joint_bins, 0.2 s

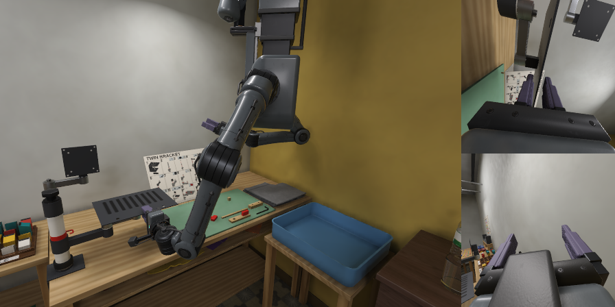R joints -44 20 -10 138 19 20 3, 376 -237 1211, 92 8 39, 6 -100 6, 94. L joints 19 59 -89 73 60 35 -16, 437 336 939, 76 -65 1, 0 1 100, 22. Torso joints 642. Base. Camera -27 1059 1394, 19 -95 -26, -98 -20 2

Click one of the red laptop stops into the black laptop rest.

128 128 128 128 128 128 128 255 122 131 130 127 134 131 131 59 128 128 128 128
